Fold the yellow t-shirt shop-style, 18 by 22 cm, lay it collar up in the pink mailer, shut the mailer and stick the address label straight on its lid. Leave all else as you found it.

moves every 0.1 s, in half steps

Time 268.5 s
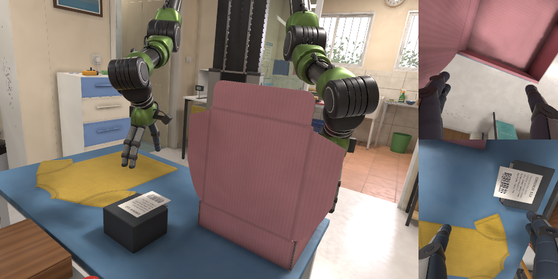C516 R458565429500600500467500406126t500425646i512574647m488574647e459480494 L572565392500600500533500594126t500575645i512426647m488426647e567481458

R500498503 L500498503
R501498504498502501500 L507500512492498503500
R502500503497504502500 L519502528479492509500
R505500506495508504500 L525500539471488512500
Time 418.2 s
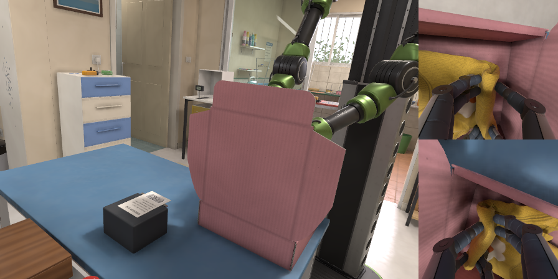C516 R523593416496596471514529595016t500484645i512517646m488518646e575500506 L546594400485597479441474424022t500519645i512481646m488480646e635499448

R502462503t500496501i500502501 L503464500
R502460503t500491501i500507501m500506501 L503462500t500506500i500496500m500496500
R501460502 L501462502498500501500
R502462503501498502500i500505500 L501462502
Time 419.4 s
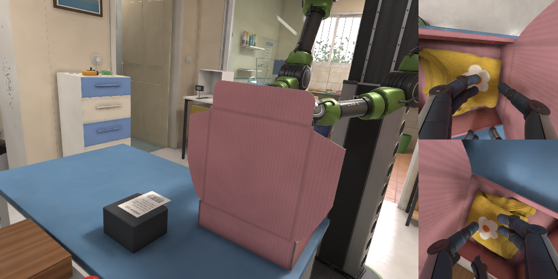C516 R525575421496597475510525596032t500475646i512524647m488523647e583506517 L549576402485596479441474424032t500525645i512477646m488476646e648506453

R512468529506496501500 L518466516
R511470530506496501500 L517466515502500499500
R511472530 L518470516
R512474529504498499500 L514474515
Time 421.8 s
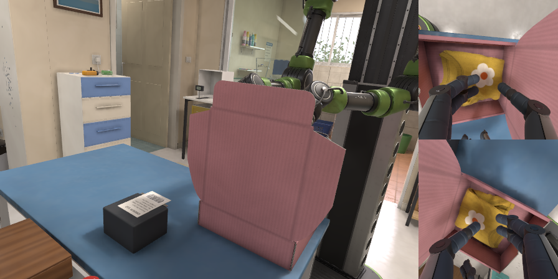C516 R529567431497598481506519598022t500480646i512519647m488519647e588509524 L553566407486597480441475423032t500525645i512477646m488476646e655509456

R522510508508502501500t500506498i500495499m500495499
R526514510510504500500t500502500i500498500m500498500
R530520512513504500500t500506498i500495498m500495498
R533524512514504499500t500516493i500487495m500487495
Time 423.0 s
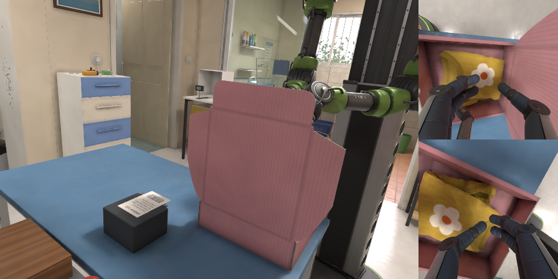C516 R543581437497600508514493599005t500489646i512510647m488510647e593510523 L553566407486597480441475423032t500525645i512477646m488476646e655509456

R523538510511504501500
R522540508510504503500
R520542510508504501500
R519542508508502504500
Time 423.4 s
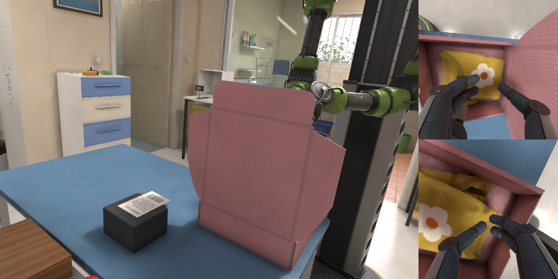C516 R547588439496599514516486598005t500489646i512510647m488510647e593509521 L553566407486597480441475423032t500525645i512477646m488476646e655509456

R516542508508502504500
R515540506507502502500
R512536506507502502500
R509532505
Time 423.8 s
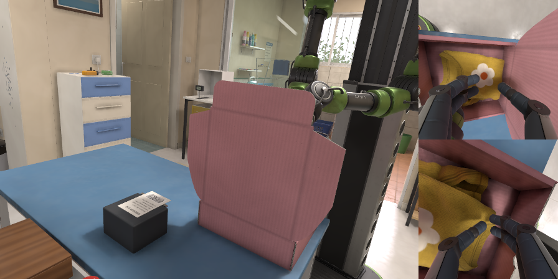C516 R549596440495598519518482597005t500489646i512510647m488510647e593509519 L553566407486597480441475423032t500525645i512477646m488476646e655509456

R508526504504502502500
R505518503
hold
R501504502
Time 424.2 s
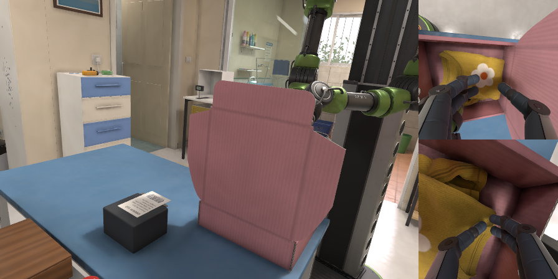C516 R550599440494598521519480596005t500489646i512510647m488510647e592508517 L553566407486597480441475423032t500525645i512477646m488476646e655509456

hold
hold
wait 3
R501500502
R501502502
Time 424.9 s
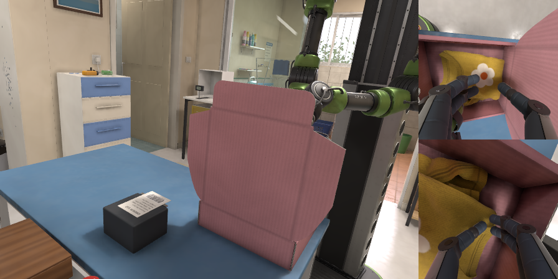C516 R550600440494598521519480596005t500489646i512510647m488510647e592508517 L553566407486597480441475423032t500525645i512477646m488476646e655509456

hold
R501502502
R501502502
R501502502
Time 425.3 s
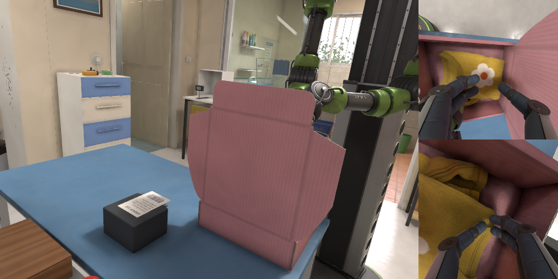C516 R550600440494598521519480596005t500489646i512510647m488510647e592508517 L553566407486597480441475423032t500525645i512477646m488476646e655509456

R501502502
R501502504
R501502504
R502502503
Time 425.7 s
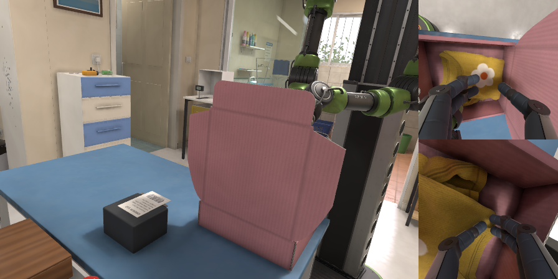C516 R550601441494598521519480596005t500489646i512510647m488510647e592508517 L553566407486597480441475423032t500525645i512477646m488476646e655509456

R501502502
R501504502
hold
R501502502
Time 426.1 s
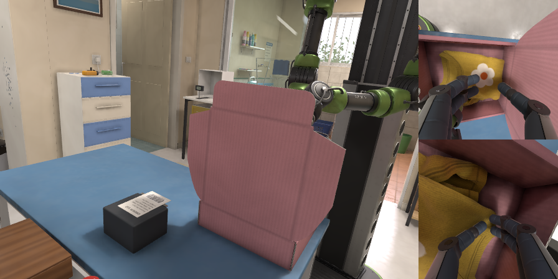C516 R550602441494598521519480596005t500489646i512510647m488510647e592508517 L553566407486597480441475423032t500525645i512477646m488476646e655509456

R501502502
hold
R501500502
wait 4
R501500502t500499499
hold
R501502502
Rt500499500
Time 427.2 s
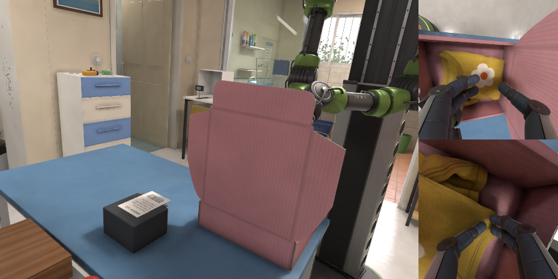C516 R550602441494598521519480596005t500488645i512510647m488510647e592508517 L553566407486597480441475423032t500525645i512477646m488476646e655509456

hold
R500500503t500499501
R497500505
R495500507
R492500506t500499501
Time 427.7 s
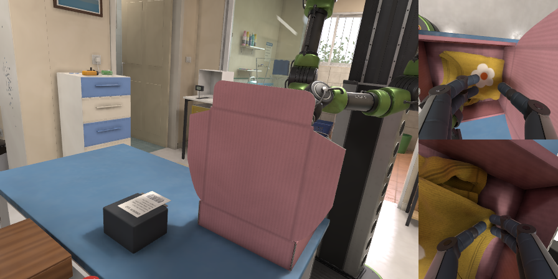C516 R549602441494598521519480596005t500488645i512510647m488510647e592508517 L553566407486597480441475423032t500525645i512477646m488476646e655509456

R492502506
R492502506t500499501
R492502509
R492500509
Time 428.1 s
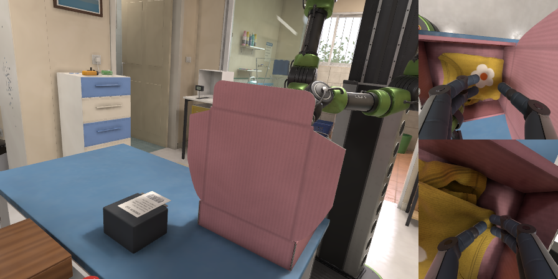C516 R548602442494598521519481596004t500489645i512510647m488510647e591508517 L554566407486597480441475423032t500525645i512477646m488476646e655509456

R490500510
R489502509t500498501
R489502509
R489500509
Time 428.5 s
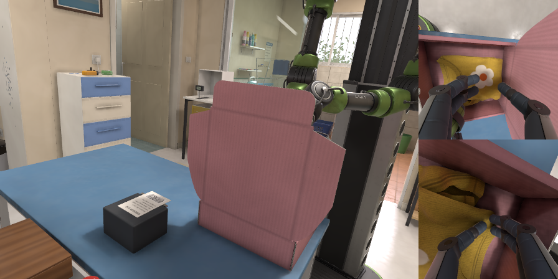C516 R546602443494598521519481596005t500489645i512510647m488510647e591508517 L553566407486597480441475423032t500525645i512477646m488476646e655509456

R490500510
R490502510t500498501
R492502509
R491502507
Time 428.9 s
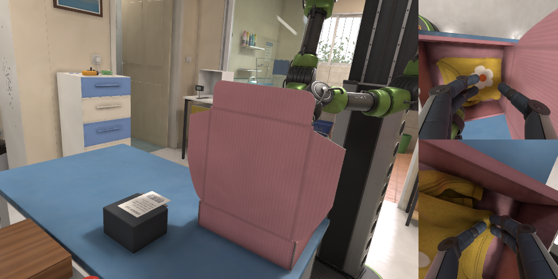C516 R544602444494598521518481596005t500488646i512510647m488510647e590508518 L553566407486597480441475423032t500525645i512477646m488476646e655509456

R489500509
R489500509
R492502509t500498501
R493502508
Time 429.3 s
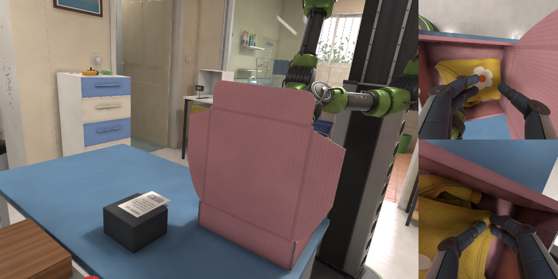C516 R542602445494598521518481596005t500488646i512510647m488510647e590508518 L553566407486597480441475423032t500525645i512477646m488476646e655509456

R493500508
R493500508
hold
R498502504
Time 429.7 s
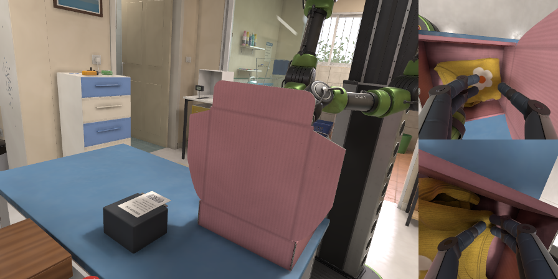C516 R541602446494598521519480596005t500488646i512510647m488510647e589508518 L553566407486597480441475423032t500525645i512477646m488476646e655509456

hold
Rt500499500
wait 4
R501494502
R501488502
R502478499
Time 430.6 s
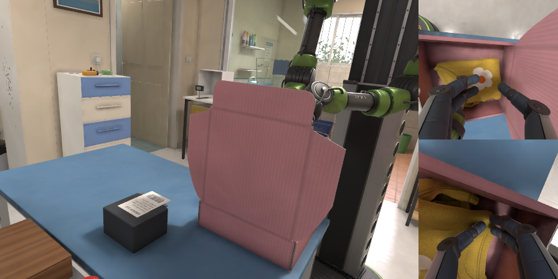C516 R541602446494598521519480596006t500487646i512510647m488510647e590508519 L553566407486597480441475423032t500525645i512477646m488476646e655509456

R502472496
R502470493t500501500
R501470492
R499474488496500501500
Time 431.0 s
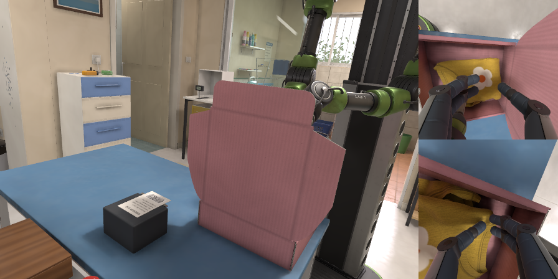C516 R541596445494598521519480596005t500488646i512510647m488510647e590509520 L553566407486597480441475423032t500525645i512477646m488476646e655509456

R498480484491500502500
R496484478487500503500
R492488473487500503500
R488488466484500502500
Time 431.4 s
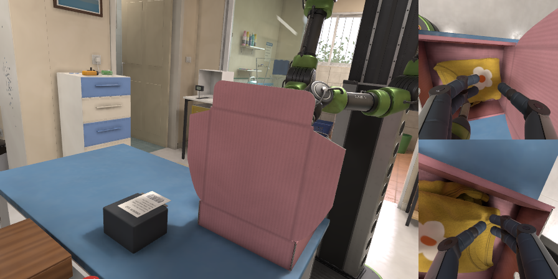C516 R540594441493599514519488597005t500488646i512510647m488510647e591509520 L553566407486597480441475423032t500525645i512477646m488476646e655509456

R485490461484500502500
R484492460484498502500
R485494461486498501500
R489494473488500501500
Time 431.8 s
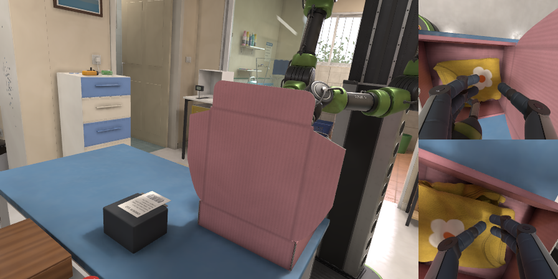C516 R537593434492599506518496598005t500488646i512510647m488510647e589508517 L553566407486597480441475423032t500525645i512477646m488476646e655509456

hold
hold
R503498500
hold
R502500499
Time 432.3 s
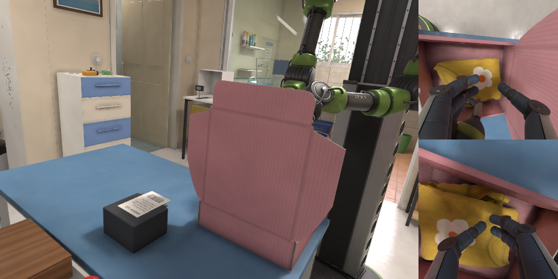C516 R537593432491600503519499598005t500488646i512510647m488510647e588507517 L553566407486597480441475423032t500525645i512477646m488476646e655509456

R497498490496498501500
R493498478493498501500
R489500470490500500500
R488506469491500502500
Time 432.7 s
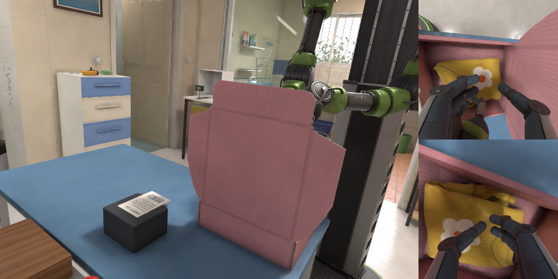C516 R535593429491600500518502598005t500488646i512510647m488510647e587507515 L553566407486597480441475423032t500525645i512477646m488476646e655509456

R489512470491500502500
R491516472491500502500
R491518476493500501500
R492516481494500502500
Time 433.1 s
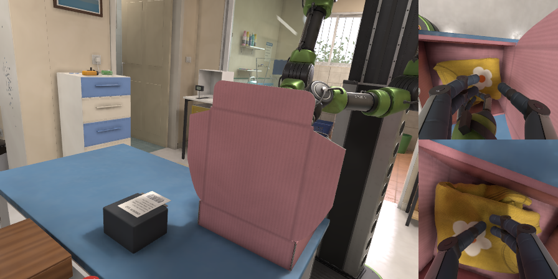C516 R533595424491599495518507598005t500488646i512510647m488510647e584504510 L553566407486597480441475423032t500525645i512477646m488476646e655509456

R493514485
R496510488496500501500
hold
hold
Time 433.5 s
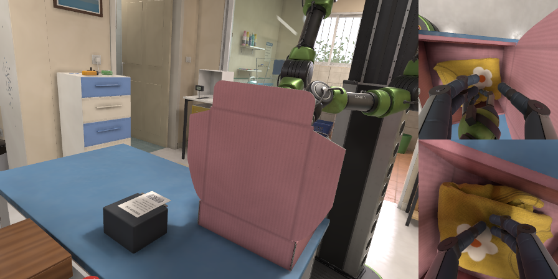C516 R532598421490599493518509598005t500488646i512510647m488510647e582502507 L553566407486597480441475423032t500525645i512477646m488476646e655509456

hold
hold
R501500502
hold
hold
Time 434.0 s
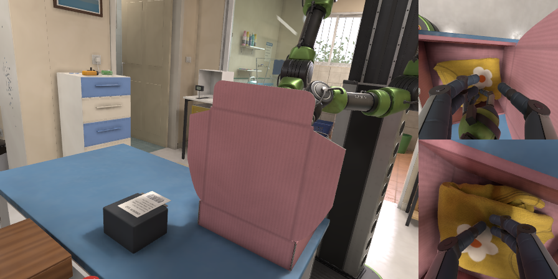C516 R532598421490599492518509598005t500488646i512510647m488510647e582502507 L553566407486597480441475423032t500525645i512477646m488476646e655509456

R501500502
R501500502
R501500502
R501500502
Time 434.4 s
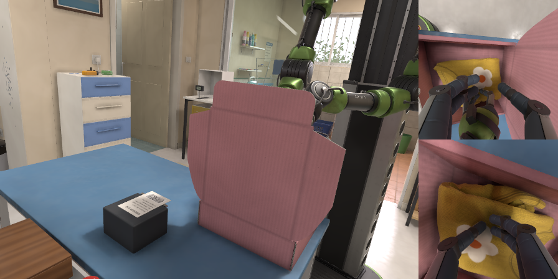C516 R532599421490599492518509598005t500488646i512510647m488510647e581502506 L553566407486597480441475423032t500525645i512477646m488476646e655509456

hold
R501502502
hold
hold
R503500500
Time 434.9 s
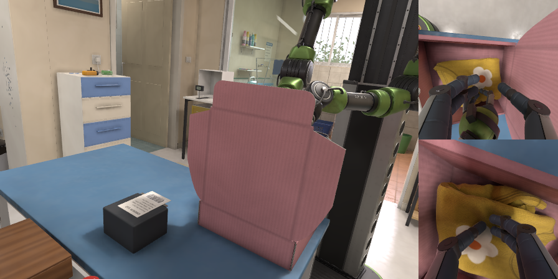C516 R532599421490599492518509598005t500488646i512510647m488510646e581502506 L553566407486597480441475423032t500525645i512477646m488476646e655509456

hold
R502500499
R500500500
hold
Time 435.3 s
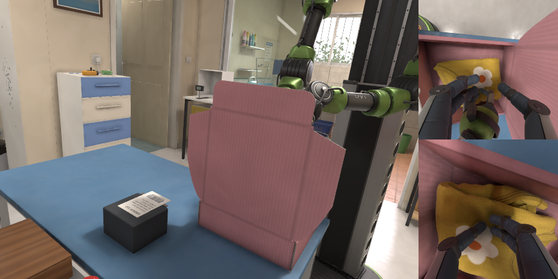C516 R532599421490599492518509598005t500488646i512510647m488510646e581501505 L553566407486597480441475423032t500525645i512477646m488476646e655509456

R501498502
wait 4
R501500502
hold
hold
